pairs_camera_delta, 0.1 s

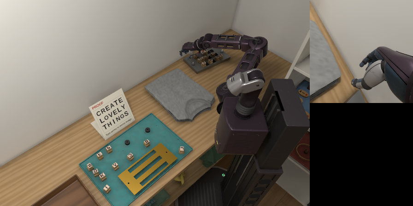R 181 -280 1670, -10 50 86, -89 -43 15, 22, tips 12 15 104, 12 63 106, 5 36 62, -8 33 56, -18 32 50. Base. Camera 1246, 1 -65 -76

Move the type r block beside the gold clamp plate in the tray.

position x=-52 y=+18 z=-45 rotation rx=+2.0 ry=-6.4 rz=-8.3 thumb thumb_x=+0 thumb_y=-1 thumb_z=+0 index index_x=+0 index_y=+0 index_z=+0 middle middle_x=+0 middle_y=+0 middle_z=+0 ring ring_x=+0 ring_y=+0 ring_z=+0 little little_x=+0 little_y=+0 little_z=+0 | base forward=+0 left=+0 turn_left=+0.0
